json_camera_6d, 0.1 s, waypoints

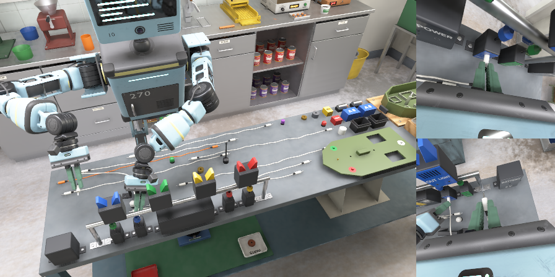R -434 155 950, 19 98 11, -96 21 -20, 10. L -251 258 1033, -11 99 3, -90 -8 -43, 5. Base. Camera 952, -3 -72 -69
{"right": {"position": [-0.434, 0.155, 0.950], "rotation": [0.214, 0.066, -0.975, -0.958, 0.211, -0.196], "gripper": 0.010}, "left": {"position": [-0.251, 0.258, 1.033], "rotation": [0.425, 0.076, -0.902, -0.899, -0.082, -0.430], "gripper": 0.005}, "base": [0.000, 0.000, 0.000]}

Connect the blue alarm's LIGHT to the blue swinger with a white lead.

{"right": {"position": [-0.433, 0.157, 0.949], "rotation": [0.207, 0.073, -0.976, -0.960, 0.207, -0.188], "gripper": 0.000}, "left": {"position": [-0.247, 0.261, 1.030], "rotation": [0.438, 0.050, -0.897, -0.894, -0.073, -0.441], "gripper": 0.000}, "base": [0.000, 0.000, 0.001]}
